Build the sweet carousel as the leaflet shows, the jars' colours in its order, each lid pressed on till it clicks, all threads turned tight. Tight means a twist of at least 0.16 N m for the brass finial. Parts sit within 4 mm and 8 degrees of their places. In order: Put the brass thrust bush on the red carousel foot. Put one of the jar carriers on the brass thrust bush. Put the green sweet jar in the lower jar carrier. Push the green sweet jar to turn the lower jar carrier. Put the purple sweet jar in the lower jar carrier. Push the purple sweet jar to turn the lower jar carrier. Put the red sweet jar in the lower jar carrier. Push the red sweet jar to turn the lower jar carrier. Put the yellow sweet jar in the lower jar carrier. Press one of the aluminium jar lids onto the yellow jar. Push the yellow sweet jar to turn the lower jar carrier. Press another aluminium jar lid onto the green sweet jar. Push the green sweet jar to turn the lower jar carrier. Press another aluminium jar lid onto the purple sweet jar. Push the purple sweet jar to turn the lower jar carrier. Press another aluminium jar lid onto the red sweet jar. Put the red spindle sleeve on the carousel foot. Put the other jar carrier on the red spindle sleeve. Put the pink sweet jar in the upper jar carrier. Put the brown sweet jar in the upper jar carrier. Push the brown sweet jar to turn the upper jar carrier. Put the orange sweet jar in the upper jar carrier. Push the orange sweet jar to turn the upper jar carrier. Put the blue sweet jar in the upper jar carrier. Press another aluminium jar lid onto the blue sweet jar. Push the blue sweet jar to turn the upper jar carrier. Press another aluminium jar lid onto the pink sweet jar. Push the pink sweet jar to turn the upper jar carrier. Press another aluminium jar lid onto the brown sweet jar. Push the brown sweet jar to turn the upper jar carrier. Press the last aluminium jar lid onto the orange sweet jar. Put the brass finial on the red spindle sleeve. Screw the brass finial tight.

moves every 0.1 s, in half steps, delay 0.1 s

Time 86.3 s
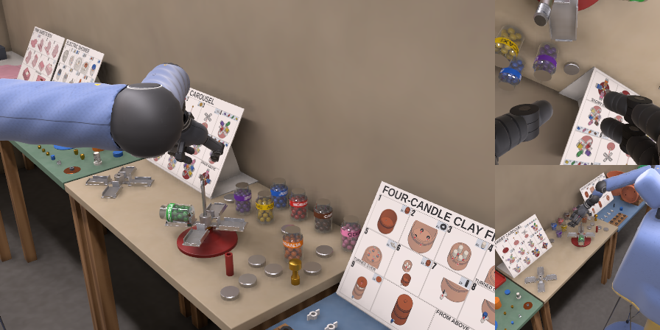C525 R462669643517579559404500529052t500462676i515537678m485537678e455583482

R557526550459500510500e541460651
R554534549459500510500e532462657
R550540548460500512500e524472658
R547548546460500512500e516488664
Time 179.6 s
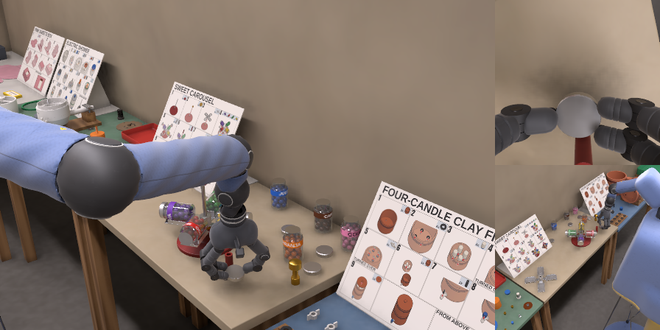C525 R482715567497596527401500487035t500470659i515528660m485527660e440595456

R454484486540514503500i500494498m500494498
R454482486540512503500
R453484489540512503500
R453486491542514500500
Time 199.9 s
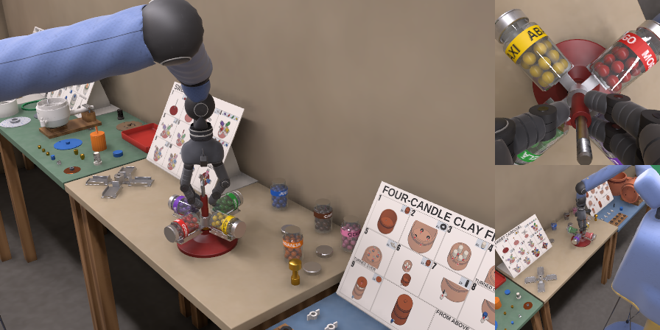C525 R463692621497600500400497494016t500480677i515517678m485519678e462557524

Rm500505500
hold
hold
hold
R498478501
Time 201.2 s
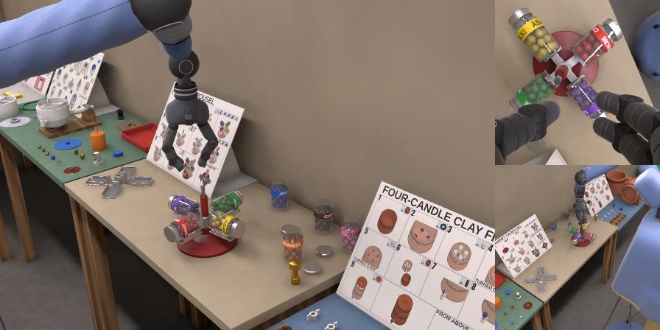C525 R453665628498600500401498489036t500470677i515528678m485528678e458542525

R413464566500488500500e491470569
R412470568500488500500e493476573
R414476569500488500500e492484578
R415482573500488500500e490488584
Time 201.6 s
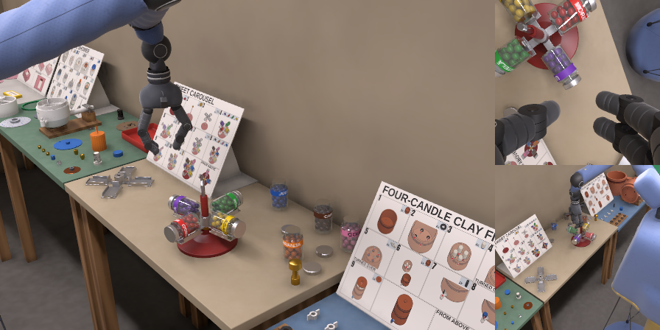C525 R435658641499600499402499480036t500470677i515529678m485529678e456535539

R418488575501488502500e487494589
R420494580501488502500e486498592
R422500582500488500500e483502597
R427508584502488499500e480506600
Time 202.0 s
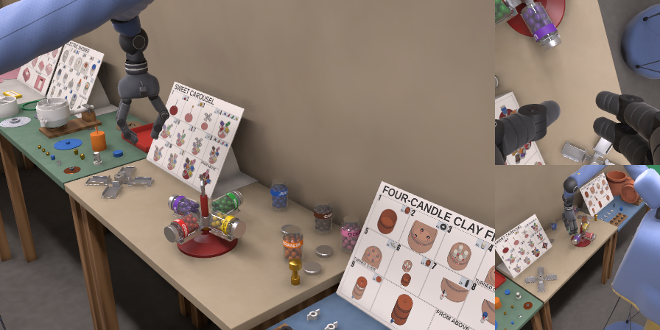C525 R418657657498600499404498471036t500470677i515529678m485529678e452532559

R430514586502490499500e479510598
R434520586502490499500e477520599
R436526588502488499500e473524598
R443532588502488499500e470528596
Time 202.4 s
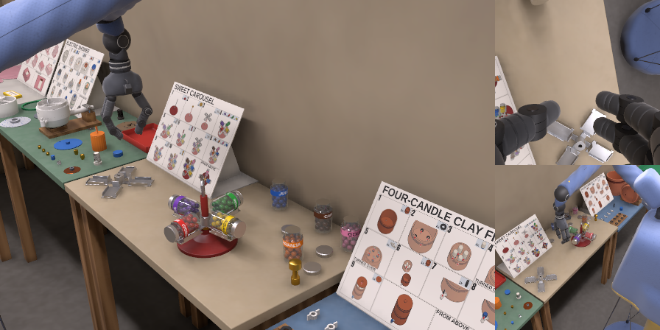C525 R402661678499600499407499462036t500470677i515529678m485529678e445535587

R447538587502488499500e466532598
R451544588502488499500e466540596
R453550587502488499500e464542590
R457556586502488499500e462546589
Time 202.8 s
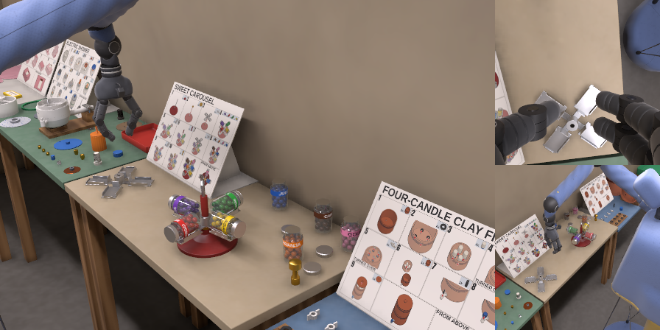C525 R393669694499600499410499456036t500470677i515529678m485529678e439539603

R462560582502488499500e460546583
R465566579502488499500
R468572576504488499500
R474578566504488499500
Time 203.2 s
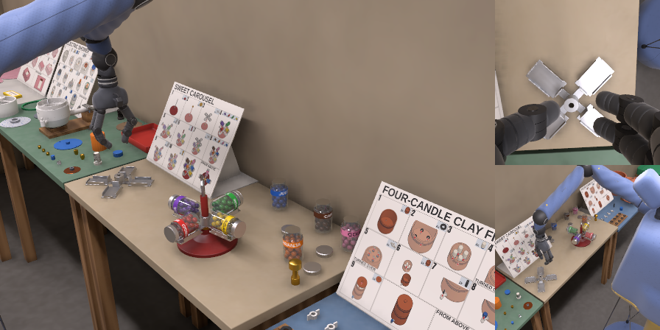C525 R384685714499600499415498447036t500470677i515529678m485529678e427552626

R479580554503490497500
R486568536503492497500
R491548519502494499500
R498522507502496499500
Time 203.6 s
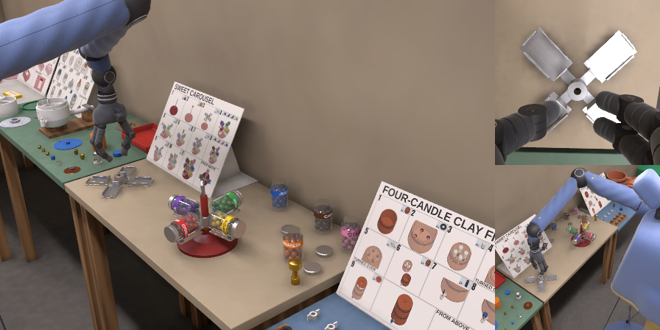C525 R381699722500600499419499442036t500470677i515529678m485529678e422561634

R498506501
hold
hold
hold
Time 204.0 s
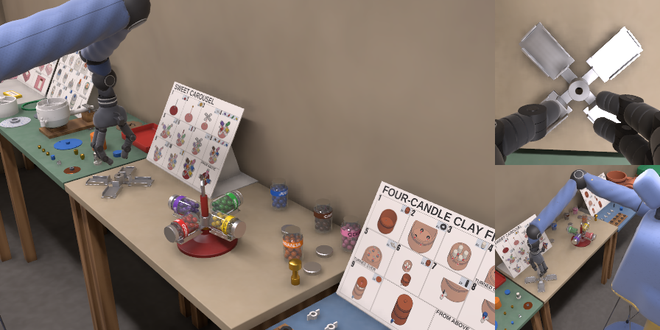C525 R381701723500600500419500441036t500470677i515529678m485529678e422563635

hold
R499500498
hold
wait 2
R499512498e497510505
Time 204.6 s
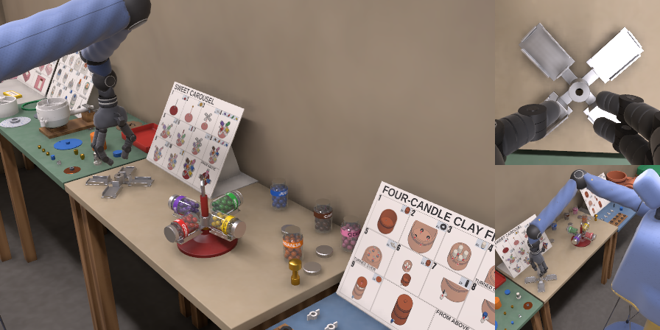C525 R381701722500600500419500441036t500470677i515529678m485529678e422564635

R501530498e501522504
R501548496e502534506
R501556496502500499500e502540506
R501550498
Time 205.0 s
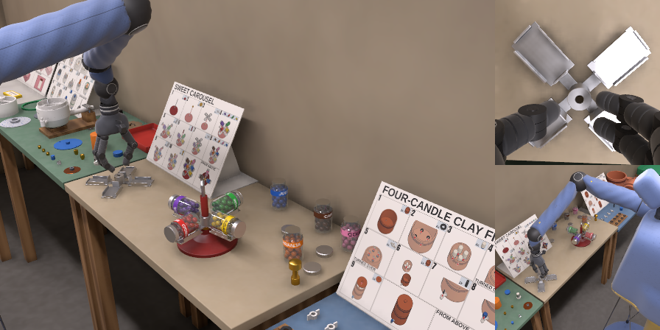C525 R382710722500600500419500441036t500470677i515529678m485529678e422569636

R499538498
R499522498
R498514499
R498510499t500505500i500496501m500496501
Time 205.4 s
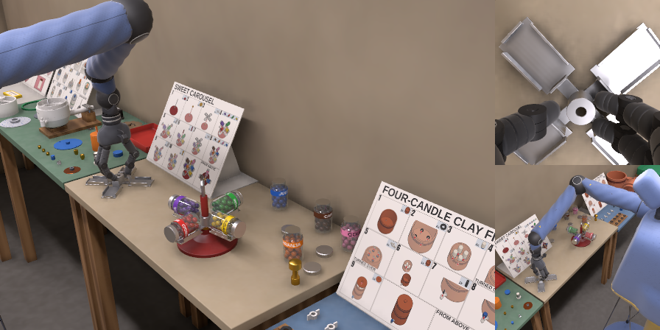C525 R382715722500600500419500441035t500470677i515527677m485527677e422573637

hold
Rt500505500i500500501m500502501
Rt500505500i500502500
Rt500505500m500503500
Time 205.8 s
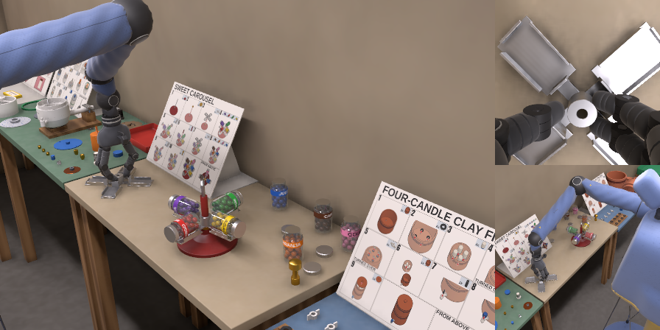C525 R382716722500600500419500441027t500475677i515525678m485525678e422574637

Rt500505500
Rt500505500i500501500
Rt500503499i500497500m500498500
Rt500509496i500491498m500491498
Rt500516493i500485496m500486496
Rt500518492i500485495m500485495
Rt500519492i500485495m500485495
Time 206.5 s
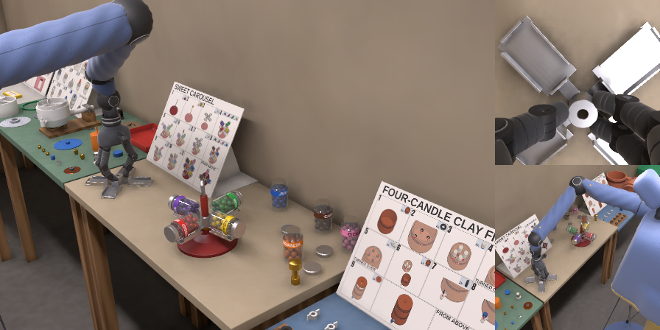C525 R382717722500600500419500441021t500481676i515524678m485524677e422574637

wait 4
R499488496
R504476493
R518456476500502500500
R531440457
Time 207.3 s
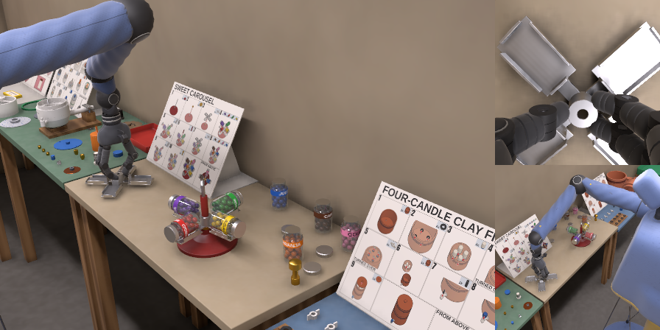C525 R383714720500600500419500441021t500481676i515524678m485524677e423572636

R546432438500504500500e546446438
R555436425500504500500
R561442419500504500500
R563446419
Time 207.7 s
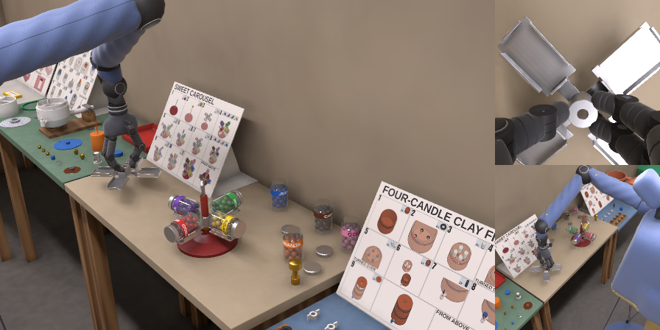C525 R393701707500600501418501443021t500481676i515524678m485524677e432561623

R563448419498504501500e547458413
R563448419e539456415
R561450419498504501500e538462411
R563448419498504501500e535464408
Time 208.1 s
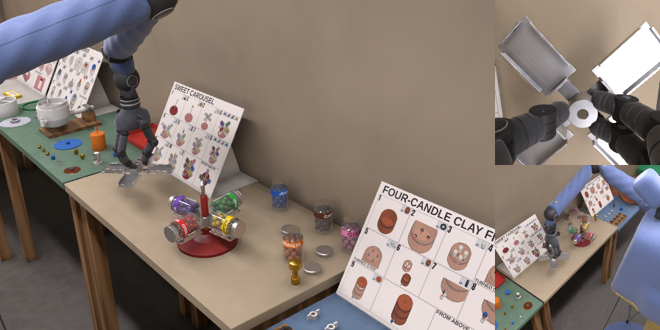C525 R407691690500600501417501445021t500481676i515524678m485524677e443552604

R563450419498504501500e532466405
R563450419e528468404
R563452417498504501500e525470403
R563452417e521472402
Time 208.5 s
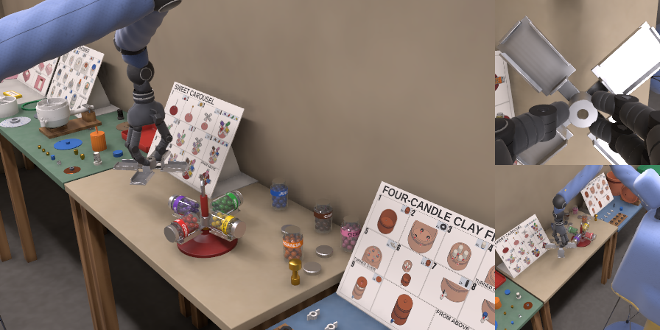C525 R421681672500600501415501447021t500481676i515524678m485524677e450544583

R563452419498504501500e517476403
R563454419e513476402
R565452418498504499500e508476402
R563454417498504499500e505480405
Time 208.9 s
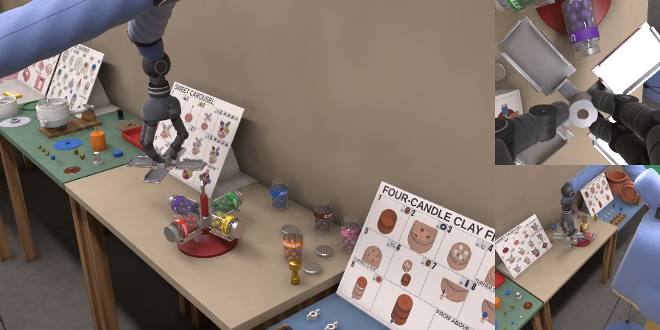C525 R436672654500600501414500449021t500481676i515524678m485524677e454537561

R563456417498504501500e502482401
R563456417500504500500e498484402
R563460417e497488405
R561462419498502499500e495492412
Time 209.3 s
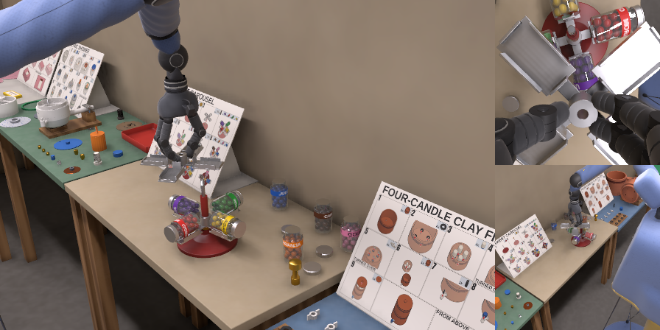C525 R452663634500600501412500452021t500481676i515524678m485524677e454532533

R551472433498504499500e495498433
R536484452e496502453
R518488476e499502477
Re501502496
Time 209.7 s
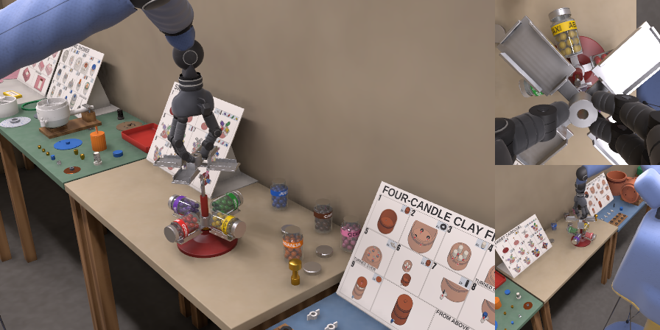C525 R460659623500600501412500453021t500481676i515524678m485524677e454532523

hold
hold
hold
hold
hold
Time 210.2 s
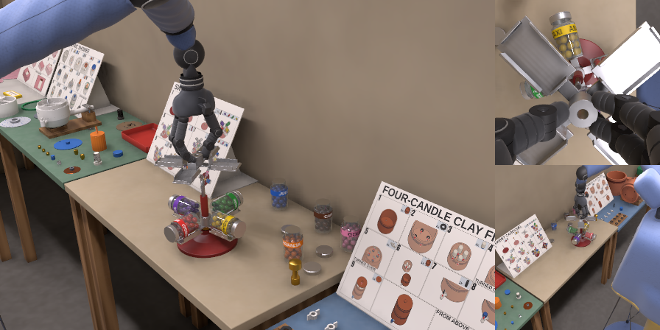C525 R461659623500600500412500453021t500481676i515524678m485524677e453531522

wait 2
R500506500501500502500
R503518497
R508534493501500504500e516544491
R510540493501500504500e522562483
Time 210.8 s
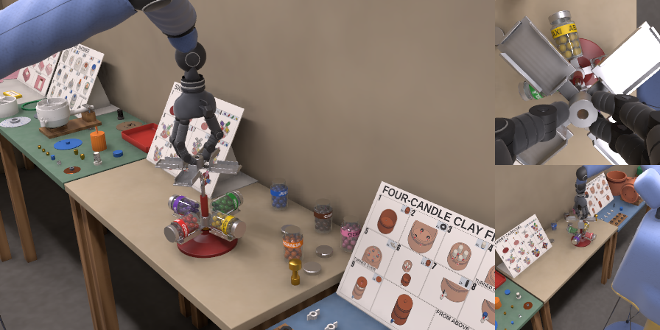C525 R461662623499600500412499453021t500481676i515524678m485524677e455535522

R507538494501500504500
R501524498
R496510501
R494504502
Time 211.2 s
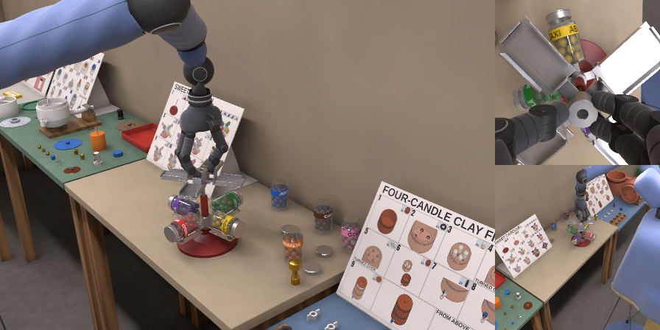C525 R463670622497600501412497453021t500481676i515524678m485524677e457542520

hold
hold
R498496501
hold
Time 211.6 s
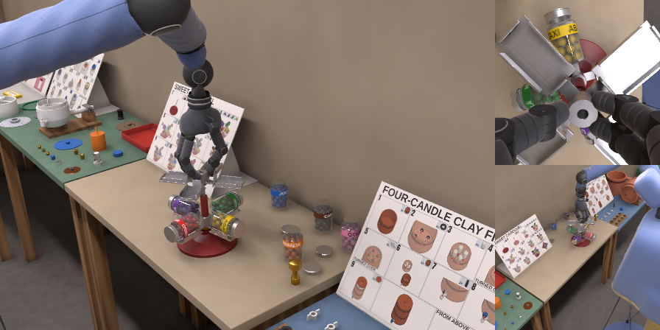C525 R463671622497600501412498453021t500481676i515524678m485524677e458543521

hold
R496498501
R496502501
R498506501
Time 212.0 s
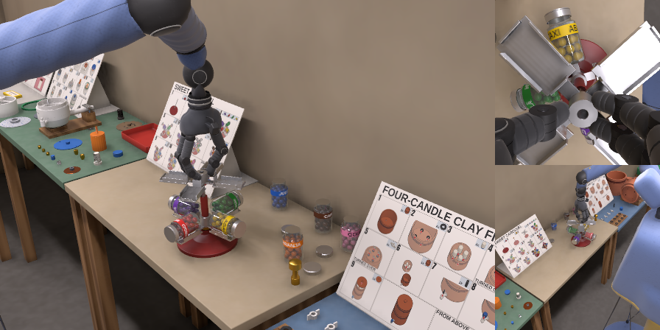C525 R463671622497600501412498453021t500481676i515524678m485524677e458543521

R498510501
R496508501
R496504499
R496502499
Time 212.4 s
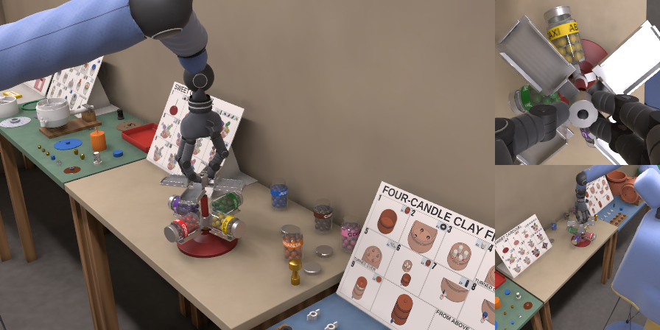C525 R463673622497600501412498453021t500481676i515524678m485524677e458544521

hold
R496496501
hold
hold
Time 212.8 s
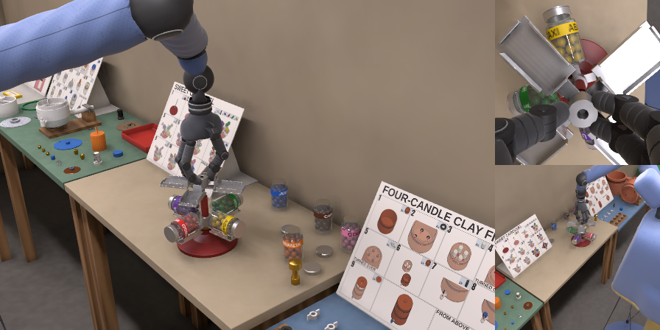C525 R463674622497600501412498453021t500481676i515524678m485524677e458545521

R496504501
R496512501
R498522501
R498524501
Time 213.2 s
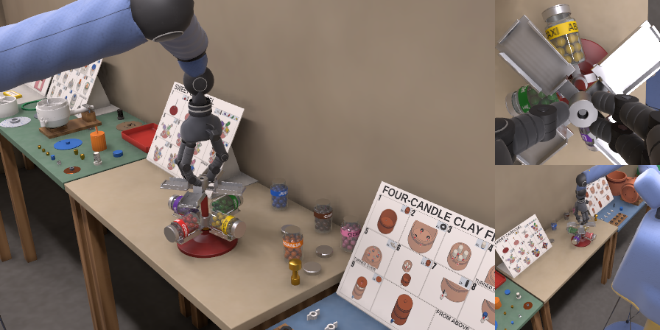C525 R463676622497600501412498453021t500481676i515524678m485524677e459546522

R496518501
R496508501t500514495i500488497m500489497
R496502501t500505498i500496499m500496499
Rt500499500i500501500m500501500
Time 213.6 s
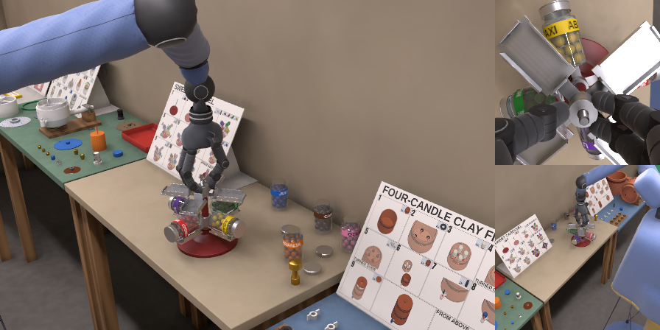C525 R463681622497600501412498453021t500481676i515524678m485524678e460549522

Rt500498500i500502500m500502500
Rt500497500i500503500m500503500
Rt500496500i500504500m500504500
Rt500492500i500505500m500506500
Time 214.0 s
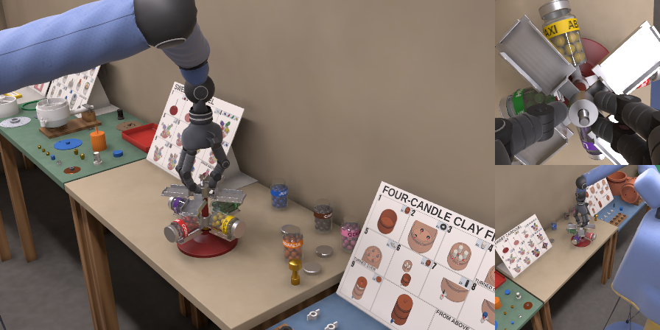C525 R463681622497600501412498453027t500478676i515527678m485526678e460549522

Ri500505500m500507500
R496496499i500505500m500507500
Ri500505500m500507501
Rm500507501
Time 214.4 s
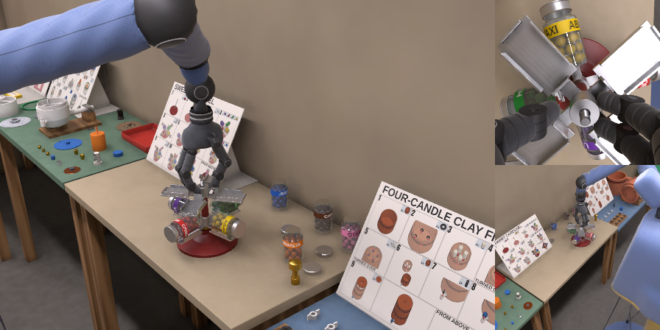C525 R463681622497600501412498453037t500470676i515530678m485529677e460549522

Rm500507501
Ri500504501m500508502
hold
Ri500505501m500508502
R494496500m500509502
R494480500
R495458497500502500500t500494500i500510501m500515502e493480492
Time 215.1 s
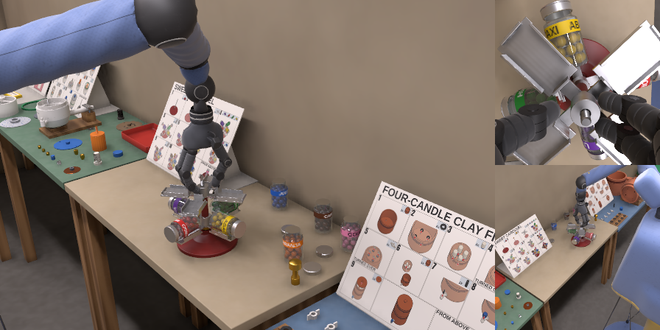C525 R464681622497600501412498453038t500470676i515531678m485530677e460549522

R509434489500506500500t500492500i500512501m500518501e487468479
R531424478500512500500i500503500m500504499
R558444464498518501500i500498500m500494499
R579470456498522501500m500491499
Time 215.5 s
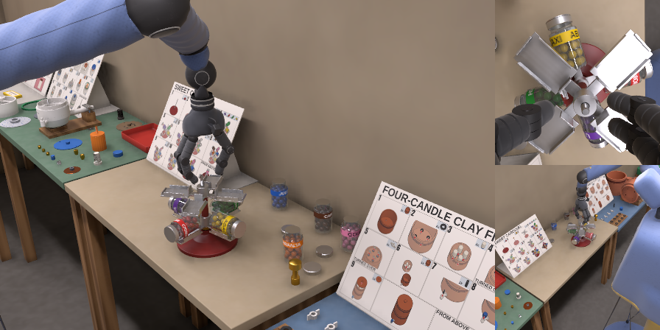C525 R468667619497600502409498459057t500463676i515540678m485544679e457542515

R595492453498524499500i500497500e498508473
R600504458499522498500e502512485
R600512466499522498500
R602516472499524496500
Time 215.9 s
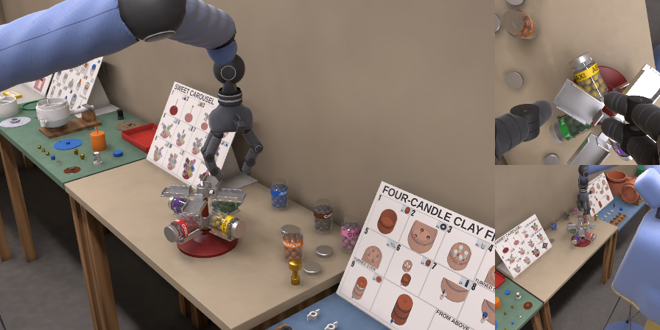C525 R486666610497600501404498472053t500462676i515537678m485537678e456543511

R604518477499524496500
R606520483499524496500
R607524489499524496500e514524548
R607526493499524496500
